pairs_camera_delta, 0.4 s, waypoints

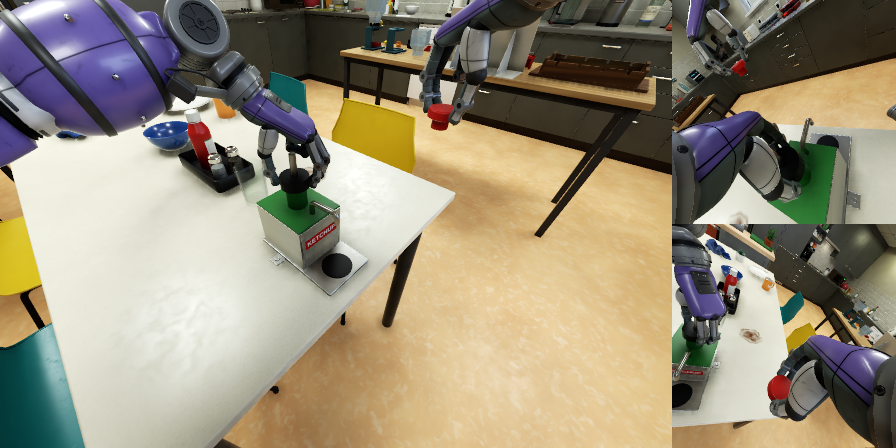R 153 -165 358, 0 73 68, -34 -64 69, 34, tips 15 22 124, 24 71 125, 6 71 125, -10 43 56. L -71 -79 436, -1 73 68, -100 1 -3, 49, tips 16 -14 124, 24 -77 125, 7 -78 125, -10 -43 56. Base. Head 0 43. Camera 400, 0 -73 -68

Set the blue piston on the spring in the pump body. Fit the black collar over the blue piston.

R: position x=+0 y=+0 z=+0 grip=-15 thumb thumb_x=+1 thumb_y=+18 thumb_z=-4 index index_x=-1 index_y=-8 index_z=-2 middle middle_x=+0 middle_y=-10 middle_z=-3 ring ring_x=+0 ring_y=+0 ring_z=+0 | L: position x=+0 y=+0 z=-1 rotation rx=+0.3 ry=-33.2 rz=-31.9 grip=+10 thumb thumb_x=-1 thumb_y=+5 thumb_z=+0 index index_x=+0 index_y=-6 index_z=+0 middle middle_x=+0 middle_y=-6 middle_z=+0 ring ring_x=+0 ring_y=+1 ring_z=+5 | base forward=+0 left=+0 turn_left=+0.0
